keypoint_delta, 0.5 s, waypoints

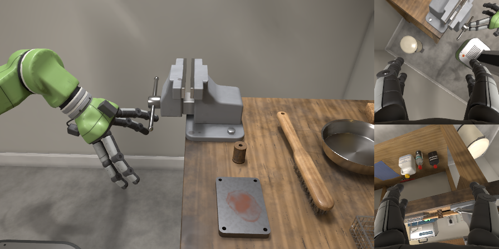R -98 442 507, 67 74 -1, 20 -17 97, 126, tips 18 -74 147, 18 75 147, -18 91 138, -18 -74 147. L -41 159 825, 13 98 -18, -83 1 -55, 126, tips 18 74 147, 18 -74 147, -18 -74 147, -18 74 147. Camera 1330, 1 59 81, 100 -1 0

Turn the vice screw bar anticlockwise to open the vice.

R500414554492505500504497495t500500500i500500500m500470513r500500500 L504501496500499501500499502
